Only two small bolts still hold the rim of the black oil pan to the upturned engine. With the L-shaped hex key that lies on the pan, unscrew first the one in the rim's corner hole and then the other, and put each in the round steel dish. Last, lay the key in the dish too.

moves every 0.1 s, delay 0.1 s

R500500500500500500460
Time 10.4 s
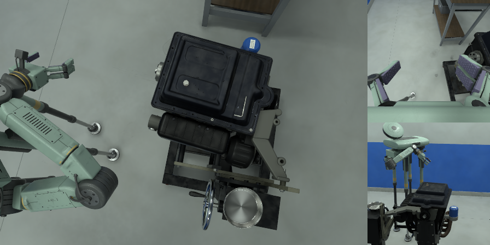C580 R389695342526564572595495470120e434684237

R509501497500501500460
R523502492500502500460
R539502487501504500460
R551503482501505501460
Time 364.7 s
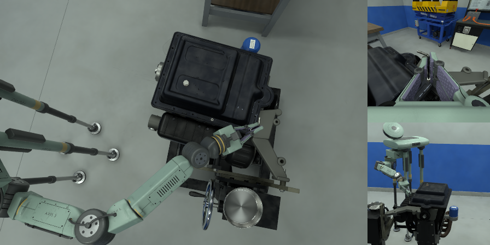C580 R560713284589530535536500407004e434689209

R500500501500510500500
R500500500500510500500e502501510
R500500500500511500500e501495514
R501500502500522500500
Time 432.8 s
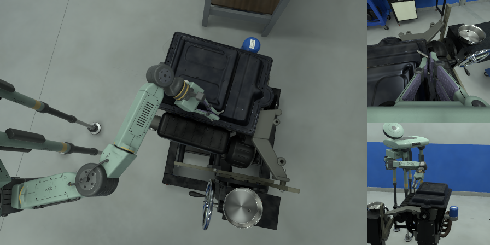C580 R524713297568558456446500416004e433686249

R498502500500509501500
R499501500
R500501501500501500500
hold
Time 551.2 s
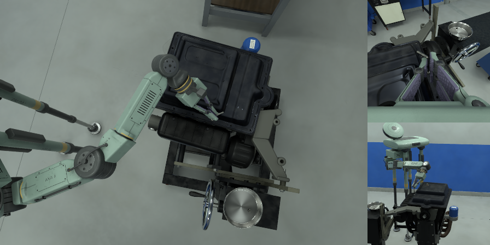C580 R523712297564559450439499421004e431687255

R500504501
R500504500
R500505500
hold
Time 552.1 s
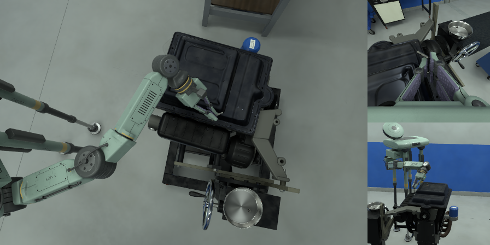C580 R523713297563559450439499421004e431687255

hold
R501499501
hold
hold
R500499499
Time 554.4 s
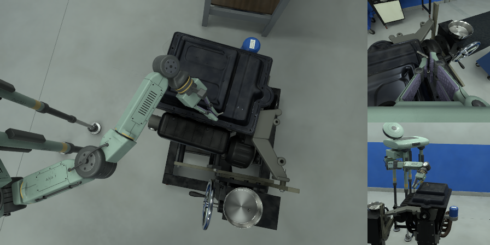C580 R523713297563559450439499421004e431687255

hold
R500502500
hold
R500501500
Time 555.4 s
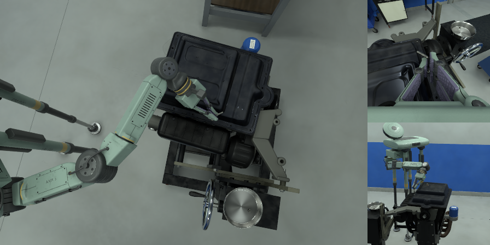C580 R523714297568559457447499415004e433685245

R500500498501474500500
R500500497500471501500
R501500497500470501500
R501500498501470500500
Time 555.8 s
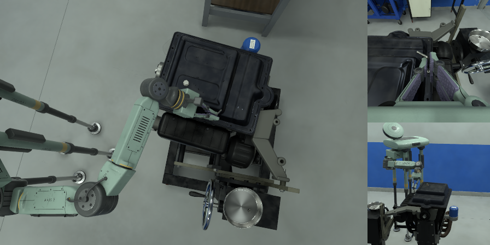C580 R523714296579559487484499401004e434683220

R501500498501469500500
R501500497500469500500
R501500498500468501500
R502500498501469501500
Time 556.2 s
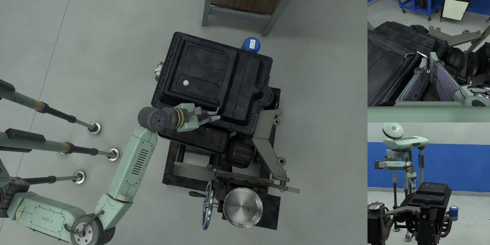C580 R523714295577560523529500404004e431688201

R502500498501470500500
R502499498501469499500
R503499498501469499500
R503500498500470500500
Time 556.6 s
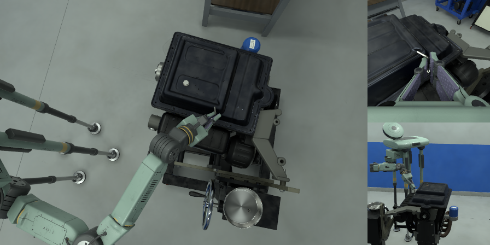C580 R524713294559559555568501427004e430698193

R503501499500469500500
R503501500500470499500
R503501500500471499500
R502501500499473499500
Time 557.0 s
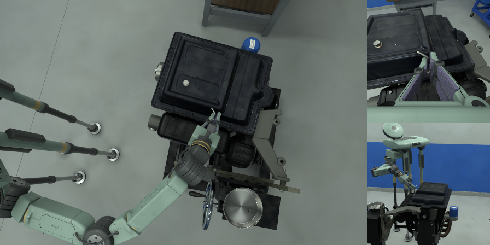C580 R525713293529559575593502463004e435706204

R502500501499478499500
R501499501500485499500
R500495500500492499500
R500492500
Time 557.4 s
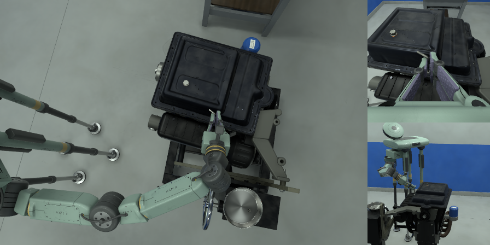C580 R526713293507558581600501491004e438701221

R501494500
R501498500
hold
hold
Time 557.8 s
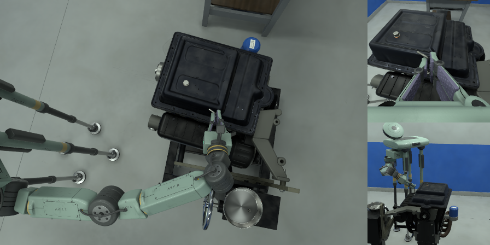C580 R526711294506559581600501492004e438700222

hold
R507498497500507500500
R514497493500514500500
R521497490500523499500
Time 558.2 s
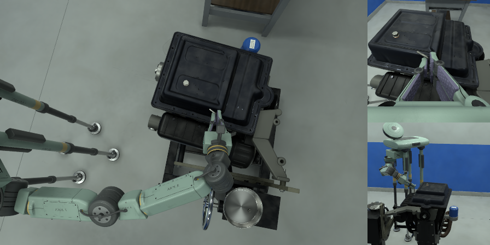C580 R528711293512559580599501485004e437701217

R527498491500529499500
R531499491500532499500
R534500491500535500500
R535501491500536500500
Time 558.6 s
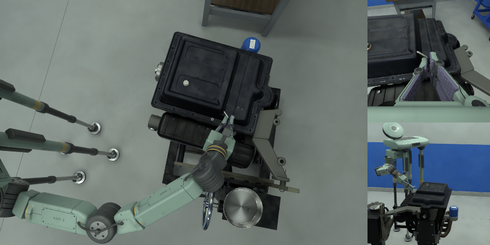C580 R539710288544559568584500446004e435699207

R534502492500535500500e500484510
R532503493500530499500e501486519
R530504495500526499500
R525505496500519499500
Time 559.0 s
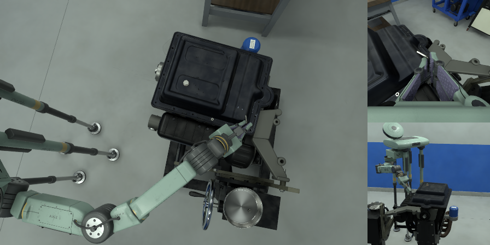C580 R553712285569559541551501414004e436693214

R518505498499513499500
R511505499499507499500
R506504500500503500500
R502503499
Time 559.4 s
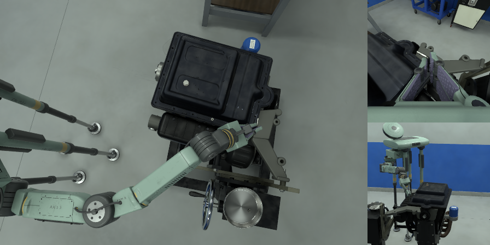C580 R560714284576559529536500407004e437693222

hold
hold
hold
R500501501499500500500
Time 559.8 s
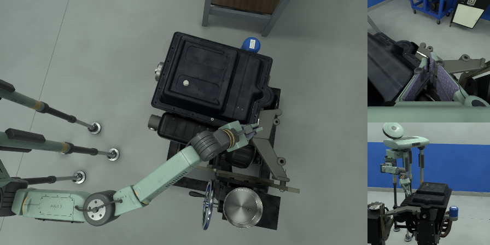C580 R560714284575559529536500407004e437693222

R500502502498500499500
R500503502498501499500
R500503501
R500503501
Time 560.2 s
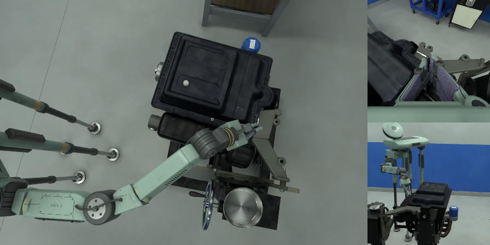C580 R560715284576559527535498406004e437693222

hold
R500502500
R500502500
R500502500
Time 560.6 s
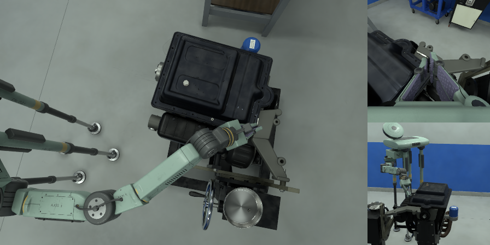C580 R560716284576559527535498406004e437694222

R500502500
R500503500
R500504500
R500505500
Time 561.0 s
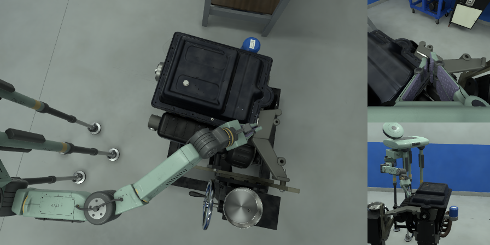C580 R560717284576559527535498406004e437694222

R501499500
hold
hold
hold
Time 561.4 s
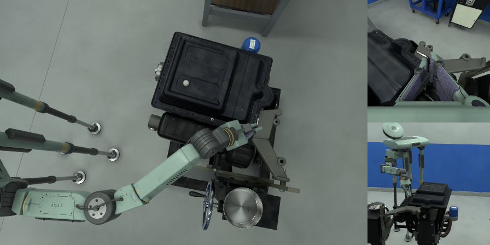C580 R560717284576559527535498406004e437694222

hold
hold
R499500500
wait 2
R500500499
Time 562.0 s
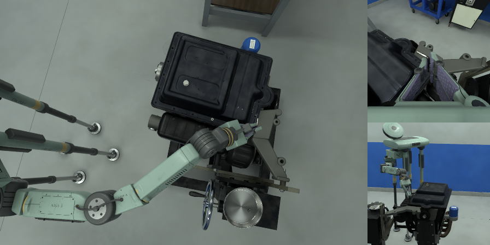C580 R560717284576559527535498406004e437694222

hold
hold
R500501500
R500502500
R500503500
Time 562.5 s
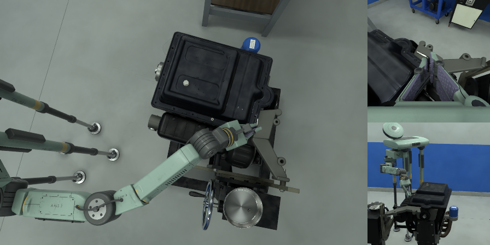C580 R560717284576559527535498406004e437694222

hold
R500503500
R500503500
R500504500
